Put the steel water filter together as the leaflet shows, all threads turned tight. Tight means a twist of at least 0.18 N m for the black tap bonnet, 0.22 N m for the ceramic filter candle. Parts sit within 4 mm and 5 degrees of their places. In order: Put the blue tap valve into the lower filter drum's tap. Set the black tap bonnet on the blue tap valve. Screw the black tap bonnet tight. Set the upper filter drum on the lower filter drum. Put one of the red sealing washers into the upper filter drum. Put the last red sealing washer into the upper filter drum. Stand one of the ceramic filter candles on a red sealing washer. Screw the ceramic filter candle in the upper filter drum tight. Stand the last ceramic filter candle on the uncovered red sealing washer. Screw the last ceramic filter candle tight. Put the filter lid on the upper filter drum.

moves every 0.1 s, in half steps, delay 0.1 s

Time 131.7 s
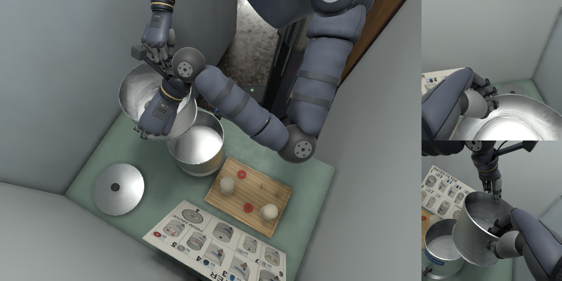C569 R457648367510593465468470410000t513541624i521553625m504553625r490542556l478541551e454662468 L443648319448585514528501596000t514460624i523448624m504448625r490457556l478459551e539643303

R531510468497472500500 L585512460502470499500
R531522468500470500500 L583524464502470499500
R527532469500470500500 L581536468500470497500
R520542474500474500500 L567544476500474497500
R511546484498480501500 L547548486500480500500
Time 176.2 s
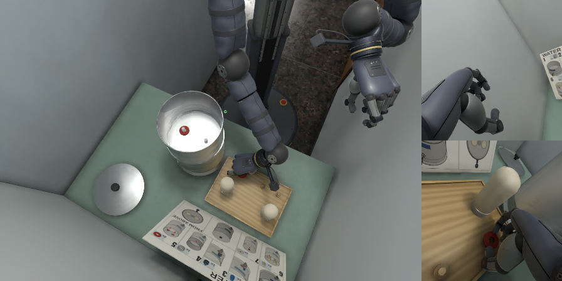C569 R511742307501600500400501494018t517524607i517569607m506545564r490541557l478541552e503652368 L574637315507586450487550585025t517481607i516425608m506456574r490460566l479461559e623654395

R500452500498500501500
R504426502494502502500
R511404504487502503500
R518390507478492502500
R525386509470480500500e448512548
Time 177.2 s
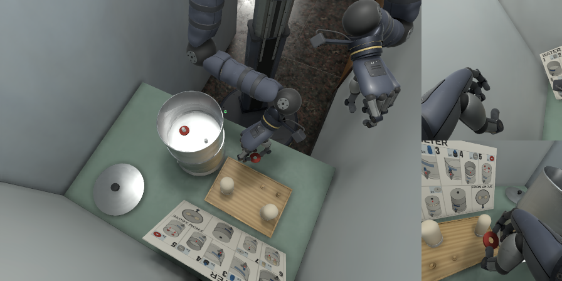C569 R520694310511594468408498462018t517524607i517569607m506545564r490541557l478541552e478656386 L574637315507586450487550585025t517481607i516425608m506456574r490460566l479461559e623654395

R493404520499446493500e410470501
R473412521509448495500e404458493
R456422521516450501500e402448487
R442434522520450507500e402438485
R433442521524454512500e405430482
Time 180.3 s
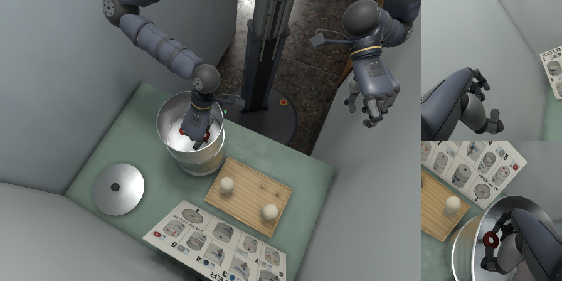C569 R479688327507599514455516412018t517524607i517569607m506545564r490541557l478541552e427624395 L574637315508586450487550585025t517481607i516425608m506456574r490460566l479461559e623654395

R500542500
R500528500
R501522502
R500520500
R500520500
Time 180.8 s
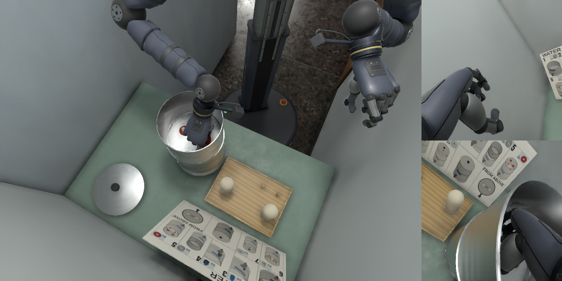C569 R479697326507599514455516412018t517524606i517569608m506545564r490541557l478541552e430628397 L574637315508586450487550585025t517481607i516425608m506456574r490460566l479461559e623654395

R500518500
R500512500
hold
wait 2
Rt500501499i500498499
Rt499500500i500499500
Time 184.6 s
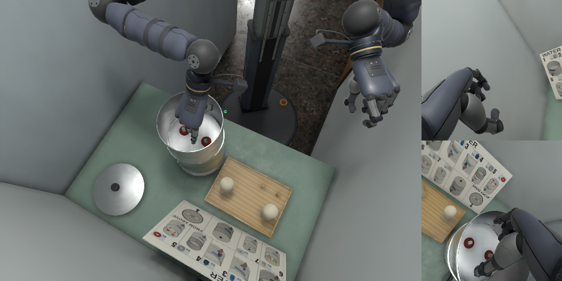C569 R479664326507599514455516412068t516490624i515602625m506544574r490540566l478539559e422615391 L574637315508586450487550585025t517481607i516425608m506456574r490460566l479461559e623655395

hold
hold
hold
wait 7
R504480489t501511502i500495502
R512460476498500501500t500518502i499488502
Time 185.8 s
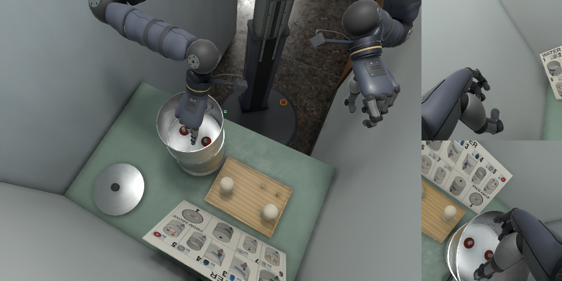C569 R479664326507599514455516412072t515487623i515605624m506544574r490540566l478539559e422615391 L574637315508586450487550585025t517481607i516425608m506456574r490460566l479461559e623655395

R525442458495492504500t500516501i500489501
R540434441489482506500t500511500i500489500
R559448426486474508500i500491500
R575474417482470509500t500506500i500497500
R582502414479468509500t500509500i500495500m500500497r500501498l501501498
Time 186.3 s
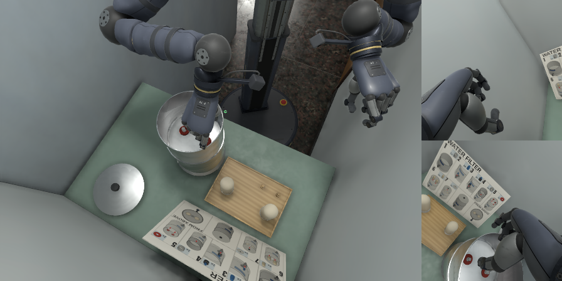C569 R487651314501600508465508407044t515507624i515588626m506544574r490540566l478539559e430622376 L574637315508586450487550585025t517481607i516425608m506456574r490460566l479461559e623655395

R585524417479464506500t500501500i500501500m500499500r500500501l501500500
R580542423482456503500t500503500i500495500m500500499r500500499
R575554430486450501500t500495500i500500499m500500502r500500501e525512480
R565560437489448499500l500500501
R558562445495446496500i500502500r500500501
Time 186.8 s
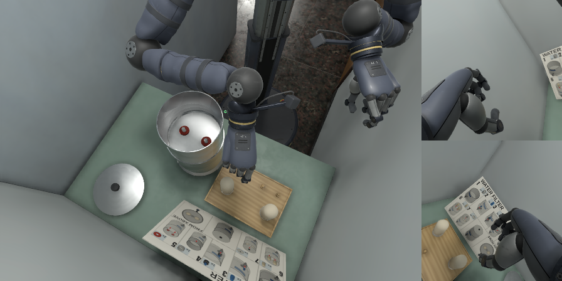C569 R509657291496600491502491400036t515512624i515584626m506544573r490540565l479539559e444630363 L574637315508586450487550585025t517481607i516425608m506456574r490460566l479461559e623655395

R552562452500444497500
R545564457503444498500
R541566461507446499500
R537568463508446501500
R536572465508446501500
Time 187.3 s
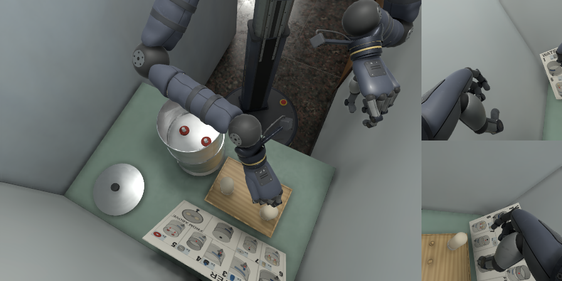C569 R523674279501600492550493414041t515508624i515586625m506544574r490540566l479539560e450629356 L574637315508586450487550585025t517481607i516425608m506456574r490460566l479461559e623654395

R533578467508446501500
R529588472506448501500
R524594476504452502500
R515590486501466502500
R508578494500482500500
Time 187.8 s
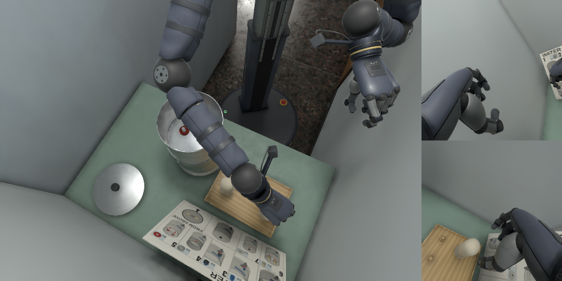C569 R532696270500600500585500448041t515508624i515586625m506544574r490540566l479539560e466629344 L574637315508586450487550585025t517481607i516425608m506456574r490460566l479461559e623654395

R500560500498492501500
R498540501
R498520501
hold
R500502500
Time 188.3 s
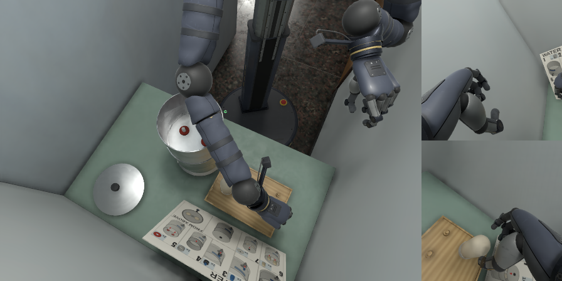C569 R533710270500600500589500455041t515508624i515586625m506544574r490540566l479539560e477632343 L574637315508586450487550585025t517481607i516425608m506456574r490460566l479461559e623654395

hold
hold
R500512500
R500526500
R500536500
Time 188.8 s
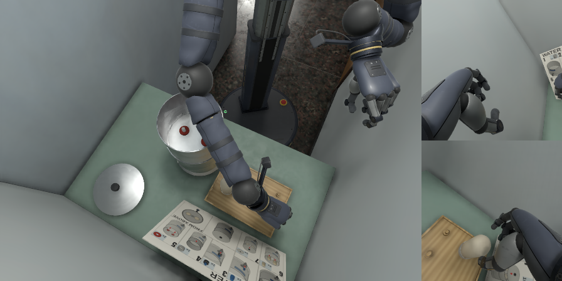C569 R533711270500600500589500455041t515508624i515586625m506544574r490540566l479539560e478632343 L574637315508586450487550585025t517481607i516425608m506456574r490460566l479461559e623654395

R499536498500502500500
R499530498
R500522500500500500500
R500510500
hold
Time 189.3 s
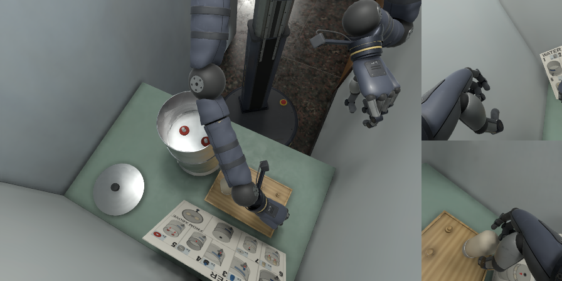C569 R533719269500600500589500455041t515508624i515586625m506544574r490540566l479539560e485634342 L574637315508586450487550585025t517481607i516425608m506456574r490460566l479461559e623654395

R500500500
hold
Rt500504500i500496500
R500500500t500505500i500495500
R500502500i500495500
Rt500504500i500495500
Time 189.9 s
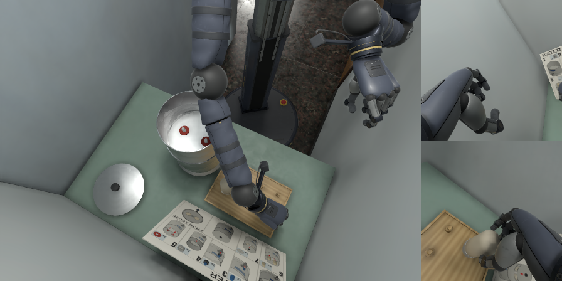C569 R533720269500600500589500455036t515512624i515582625m506544574r490540566l479539560e486634342 L574637315507586450487550585025t517481607i516425608m506456574r490460566l479461559e623654395

Rt500503500i500495500
Rt500503500i500495500
Rt500498500i500495500
Rt500503500
Rt501512498i501489498m500500498r500500498l500500498
R500498500t501521496i502482496m500500497r500500497l501500497
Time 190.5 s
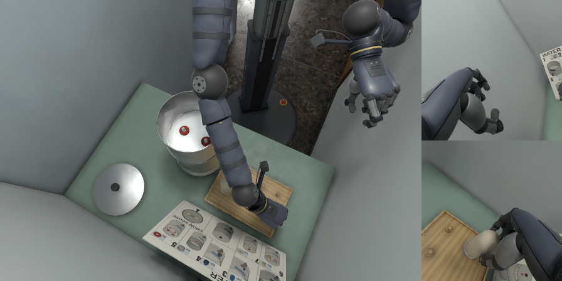C569 R533720269500600500589500455031t515514625i515575626m506544574r490540566l479539560e486634342 L574637315507586450487550585025t517481607i516425608m506456574r490460566l479461559e623654395

R500494500t501523496i502480495m500500497r500500497
Rt501524496i502478495m500500497r500500497l501501497
Rm500500497r500500497
Ri503478495m500500497r500500497l500500498
Rm500500497r500500497l500500498
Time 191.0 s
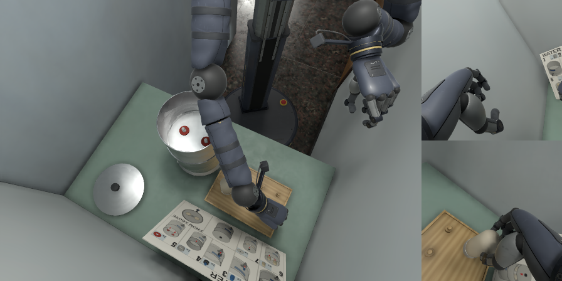C569 R533720269500600500589500455028t515516624i514575625m506544569r490540561l479540555e486634342 L574637315508586450487550585025t517481607i516425608m506456574r490460566l479461559e623654395

R500494500 L500504500
R501476502m500500497r500501497l500501498 L500522500496500501500
R505458509500502500500 L501544502491500502500
R518444527500510500500m500500497l500501498 L501560504479500506500
R533438546500518500500e423494519 L502568506469500509500e546500573
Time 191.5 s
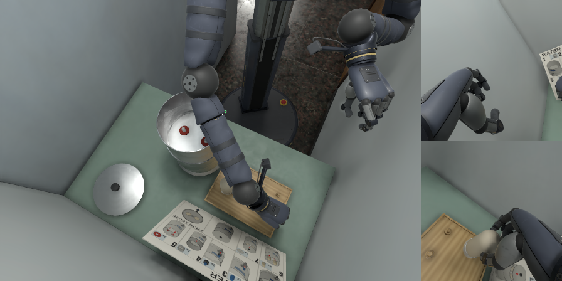C569 R534714270500600500589500454028t514516624i515575625m506544565r490541557l479541552e480634343 L574643315507584446486554583025t517481607i516425608m506456574r490460566l479461559e625655400

R544438560502526499500m500501498r500501499l500501499e439504529 L503572508462500509500e542496571
R548436562502536499500e463522541 L503572508459500509500e527496565
R550430558502544499500e485530542 L502578506456500506500e512498549
R553418555500546500500r499501499 L502594506454498500500e498502524
R556406553499538498500 L502608509458496495500e483506501
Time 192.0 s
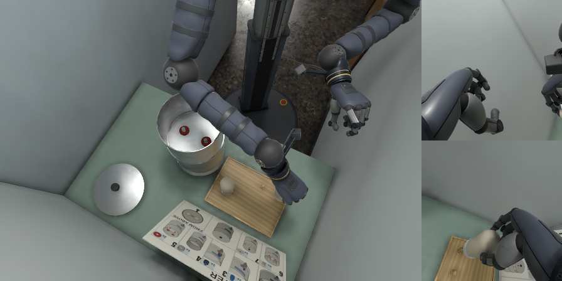C569 R545696286500600501570501429029t514516624i515575625m506545563r490542556l478542551e467637352 L574663315503559419482580558025t517481607i516425608m506456574r490460566l479461559e634655417

R554396544499516498500 L503610510479496489500
R548396536500492500500 L505602509504494482500
R541402527501468502500 L507586509527490479500
R533412520501452502500 L509570511543488477500
R526422510502444499500 L511556511550488476500
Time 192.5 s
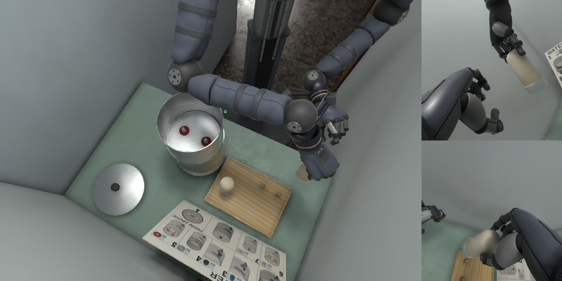C569 R558670296500600500572500431029t514516624i515575625m506545563r489542556l478542551e470637350 L576690318516557419491582556025t517481607i516425608m506456574r490460566l479461559e628657418

R520430507502444499500 L514548515550490476500
R518434504502444499500 L517538519548490478500
R517434499500444500500 L522532526548490478500
R519430498500444500500 L530524532550490476500
R519426498502446499500t503523495r500501500 L537514542548490478500e497500510
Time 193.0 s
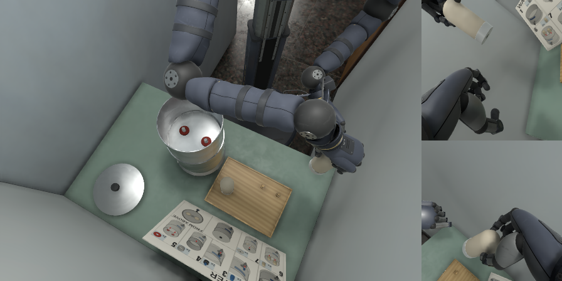C569 R563652298500600500597500476029t514516624i515575625m506545563r489542556l478542551e471625339 L582702325537581455498549587025t517481607i516425608m506456574r490460566l479461559e622658423

R517424499502454499500 L542502548539492482500
R515428496500464500500 L544494550530494487500
R513442497500478500500 L535490542518496494500
R507460499500488500500 L525490529508498497500
R503480500 L511494514
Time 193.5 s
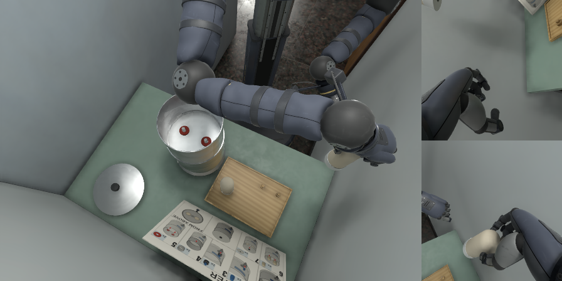C569 R567635297500600500600500510029t515516624i515575625m506545563r490543556l478542551e479614329 L593702337548585481497523597025t517481607i516425608m506456574r490460566l479461559e624657428

L502498503
hold
hold
hold
hold
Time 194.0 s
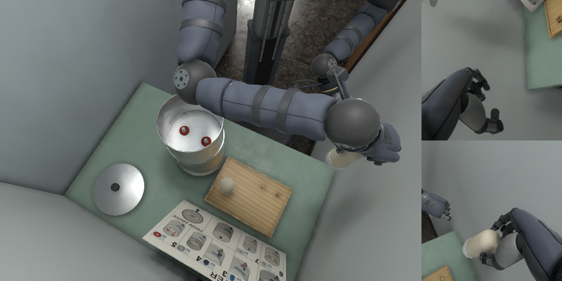C569 R567633297500600500599500511029t515516624i515575625m506545563r490543556l478542551e480613329 L593701338549585481497523597025t517481607i516425608m506456574r490460566l479461559e625656429

L501500502
L501500502
hold
hold
hold
B500500496
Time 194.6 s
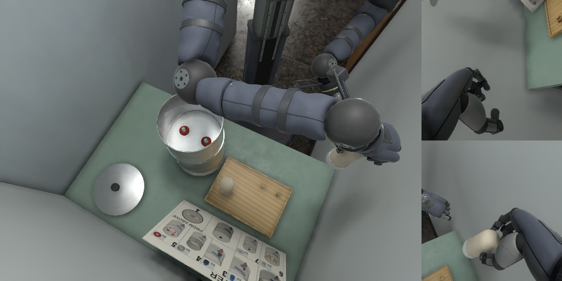C569 R567633297500600500599500511029t515516624i515575625m506545563r490543556l478542551e480613329 L594702338549585481497523597025t517481607i516425608m506456574r490460566l479461559e625656430

B500500487
B500500473
R496498501 B500500459
L497498500 B500500448
B500500439
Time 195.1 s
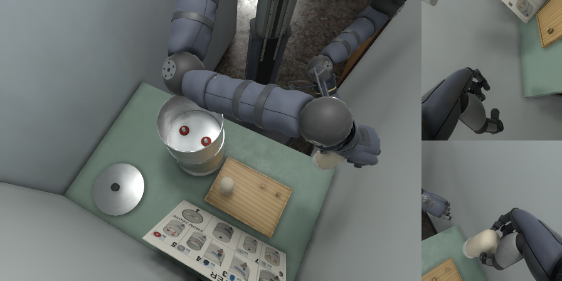C569 R555633296500600500600500502029t515516624i515575625m506545563r490543556l478542551e473613334 L585702334547585477506523597025t517481607i516425608m506456574r490460566l479461559e625656424

R496498501 L497498500 B500500432
B500500427
Rt501522495 L498500501500502500500 B500500424
B500500424
B500500427
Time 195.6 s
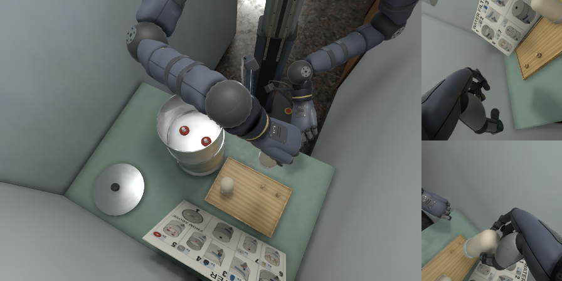C569 R520633298500600500597500475029t515516624i515575625m506545563r490543556l478542551e452613356 L559701328539585465532523592025t517481607i516425608m506456574r490460566l479461559e622656404

B500500432
B500500439
L503500500 B500500449
B500500460
R504498499 B500500473
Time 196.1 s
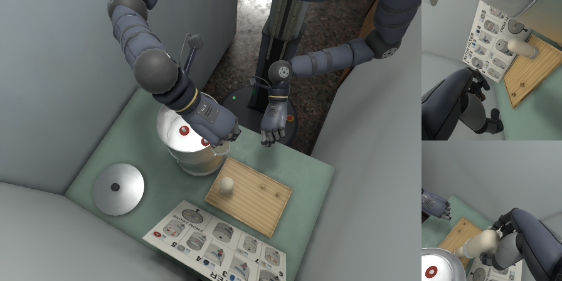C569 R491633308500600500589500454029t515516624i515575625m506545563r490543556l478542551e437613381 L536701328530585457553523582025t517481607i516425608m506456574r490460566l479461559e614656387

B500500486
R506500498 L504500499500498500500 B498500492
B494500483
R501498502 B488500466
L499498506 B482501449
